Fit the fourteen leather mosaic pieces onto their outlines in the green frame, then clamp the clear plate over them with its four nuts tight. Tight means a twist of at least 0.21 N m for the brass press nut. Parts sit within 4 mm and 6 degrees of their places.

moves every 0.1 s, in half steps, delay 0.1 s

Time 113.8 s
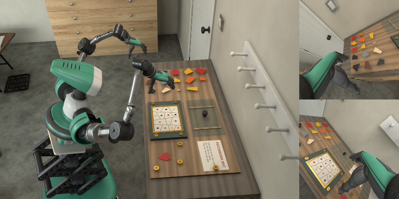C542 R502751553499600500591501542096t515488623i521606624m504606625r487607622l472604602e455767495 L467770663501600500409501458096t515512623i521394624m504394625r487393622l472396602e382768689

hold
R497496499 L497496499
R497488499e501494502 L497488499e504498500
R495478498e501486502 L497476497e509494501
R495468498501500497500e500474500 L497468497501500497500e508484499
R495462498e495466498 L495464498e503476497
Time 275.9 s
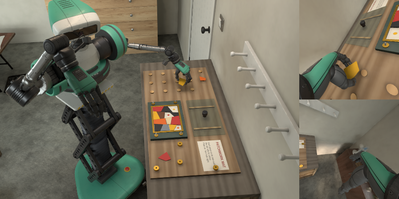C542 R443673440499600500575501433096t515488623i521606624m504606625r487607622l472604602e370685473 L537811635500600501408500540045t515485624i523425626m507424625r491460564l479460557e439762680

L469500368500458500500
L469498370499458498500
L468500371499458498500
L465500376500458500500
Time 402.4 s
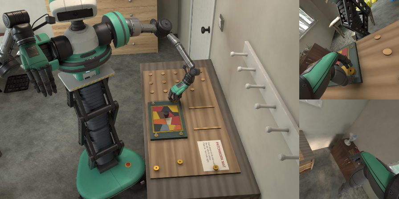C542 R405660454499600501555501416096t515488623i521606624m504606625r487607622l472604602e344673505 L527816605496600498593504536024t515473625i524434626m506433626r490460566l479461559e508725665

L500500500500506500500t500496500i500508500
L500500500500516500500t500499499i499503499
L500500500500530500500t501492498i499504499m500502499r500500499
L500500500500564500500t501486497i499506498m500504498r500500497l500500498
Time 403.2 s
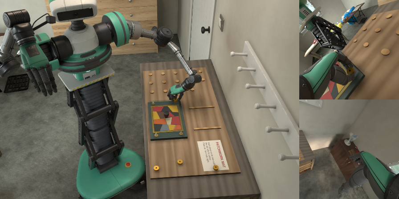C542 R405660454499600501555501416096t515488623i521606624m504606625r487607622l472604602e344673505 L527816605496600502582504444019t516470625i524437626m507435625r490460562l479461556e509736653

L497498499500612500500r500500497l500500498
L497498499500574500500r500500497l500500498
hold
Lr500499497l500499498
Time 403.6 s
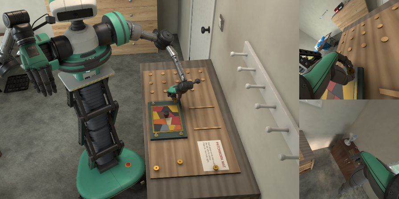C542 R405660454499600501555501416096t515488623i521606624m504606625r487607622l472604602e344673505 L527816605498600503551504414019t516470625i524437626m507435625r491460558l479460553e510737650

hold
Lt500489497i499506498m499505498r500499499
L498498501500492500500t500496499i500502499m500502499r500500501l500500501
L498498501500476500500t500501500i500499500m500499500r500501501l500501501
L500500500502438499500t500501500i500499500m500499500r500501501
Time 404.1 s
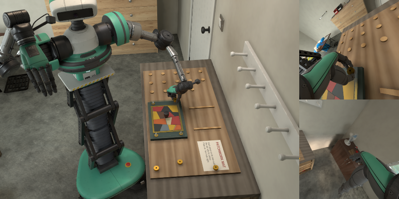C542 R405660454499600501555501416096t515488623i521606624m504606625r487607622l472604602e344673505 L527816605497600503557504418021t515472625i525437625m507434625r491460558l479460553e510737651

L500500500502402499500t500501500i500498500m500498500
L501500502499382498500t500502500i500498500m500498500
L501498504499376498500t500503500i499497500m500497500e497464551
L501498504500376500500t501503500m500499500
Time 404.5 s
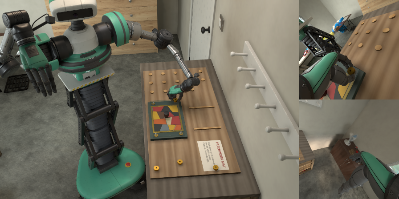C542 R405660454499600501555501416096t515488623i521606624m504606625r487607622l472604602e344673505 L527817605496600501598504481027t515474625i525433626m507432626r491460559l479461553e509734657

L501498502500384500500r500500501l500500501
L500498500499426498500t500500499r500500502l500500503
L500498500499470498500r499499505l500500503
Lt499499500l501500503
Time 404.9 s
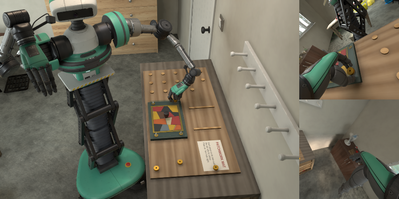C542 R405660455499600501555501416096t515488623i521606624m504606625r487607622l472604602e344673505 L527816606496600499593504536029t516475624i524432626m506432625r491460561l478461556e508725665

L499500498498500501500r500499503l501500503
L500500500t500499500r500500502l500500502
Lr500500502l500500502
Lt500497500i500504500m500503500
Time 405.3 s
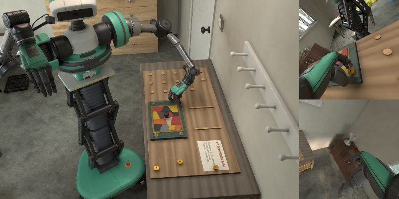C542 R405660454499600501555501416096t515488623i521606624m504606625r487607622l472604602e344673505 L527816605496600498593504536028t515474624i524432626m506432625r490460565l479461559e508725665

L498500501500502500500t500495500i500506500m500505500r500500501
L499500498500506500500i500506500m500506500
L499500498500516500500t500501500i500507500m500506500
L500500500500530500500t500497499i499503499m500501499
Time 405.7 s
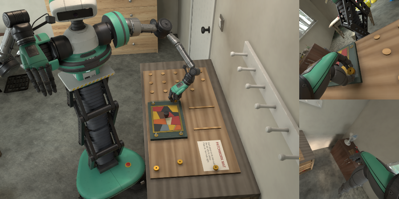C542 R405660455499600501555501416096t515488623i521606624m504606625r487607622l472604602e344673505 L527816605496600498594504533022t515473625i524436626m507436626r490460566l479461559e508726664

L500500500500564500500t501491498i499504498m500502498r500500499l500500499
L502500499500598500500t501486497i498506498m500503498r500500497l501500497
L502500499500616500500t501485496i499508497m500505498
L502500499500620500500r500500497l501499497
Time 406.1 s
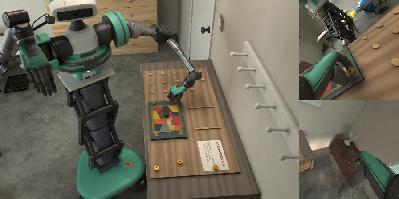C542 R405660454499600501555501416096t515488623i521606624m504606625r487607622l472604602e344673505 L527816605496600500596504472020t515471624i524436626m507437625r490460563l479461557e509735656

L500500500502620499500i499509497m499506498r500500497
L500498500502612499500t501488497l500500498
L500498500503572501500r500500497l500500498
hold
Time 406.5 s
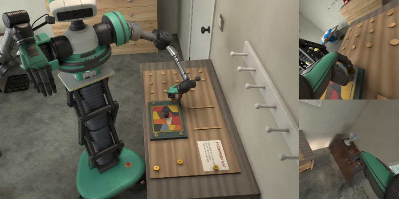C542 R405660454499600501555501416096t515488623i521606624m504606625r487607622l472604602e344673505 L527816605498600503552504415019t515471624i524436626m506437625r490460560l479460554e509738650

L500500500500504500500r500499497l500499498
hold
hold
L500498500500490500500t501490498i499507499m500504499l500500499
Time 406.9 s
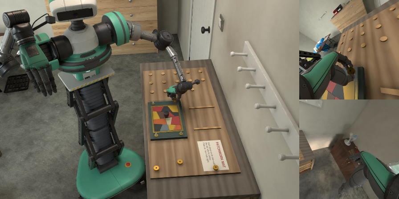C542 R405660454499600501555501416096t515488623i521606624m504606625r487607622l472604602e344673505 L527816605498600503551504414019t515471624i524436626m506437625r490459557l479459552e509738650

L500498500500474500500t500497499i500502499m500501499l501500500
L503500501500438500500t500501500i500499500m500499500r500500501l500500501e502494506
L503500501500402500500i500498500m500499500l500500501
L503500501501380497500t501502500i500498500m500498500
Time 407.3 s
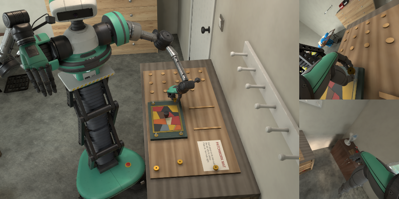C542 R405660454499600501555501416096t515488623i521606624m504606625r487607622l472604602e344673505 L527816605497600502574504433022t514473624i525435626m506436625r490459558l479459553e509737652

L499500503499376498500t501502500i500497500m500499500
L499498503500374500500m500498500
L499498503500382500500i499498500m500498500r500500501l500501501
L500498500500424500500r500500502l500500502
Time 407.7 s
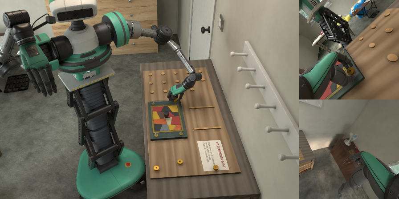C542 R405660454499600501555501417096t515488623i521606624m504606625r487607622l472604602e344673505 L527817606496600500599504514027t515475624i525432626m506433625r490459558l478459553e508728663

L499498498498470501500l500500503
L499498498498494501500r500500502l500500503
L500500500i500501500r500500502
Ll500500502
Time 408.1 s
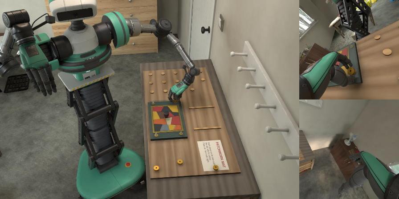C542 R405660454499600501555501416096t515488623i521606624m504606625r487607622l472604602e344673505 L527816605496600499593504536028t515475624i524431626m506432625r491459561l478460556e508725665

Lt500497500i500504500m501503500r500501505l501501503
L500500500500502500500t500495500i500506500m501505500
L500500500500506500500t500495500i500506500m500505500
L500500500500516500500t500499500i500502500m500501500
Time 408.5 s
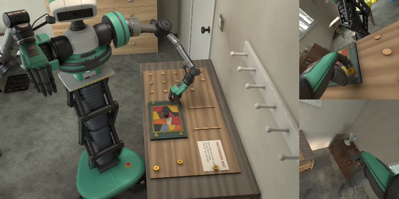C542 R405660455499600501555501416096t515488623i521606624m504606625r487607622l472604602e344673505 L527816605496600499593504535022t515473625i524435626m507435626r491460566l479461559e508726665

L501500502500530500500t501494499i499503499m500502499r499500499
L500500500500564500500t501489497i499505498m500504498r499500497l500500498
L500500500500598500500t501486496i499507497m500506497r500500497
L501500497500616500500t500487496i499506498r500500497l501500497
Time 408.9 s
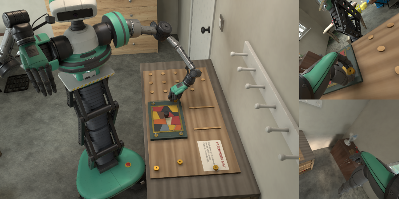C542 R405660455499600501555501416096t515488623i521606624m504606625r487607622l472604602e344673505 L527816606496600499600504503020t516471625i524437626m506436625r490460564l479461558e508733659

L499500498501620502500t499487496i499507498m500507497r500500497e509526447
L499498498501620502500r500500497l501499498
L497498499500612500500r500500497l500500498
L497498499500572500500
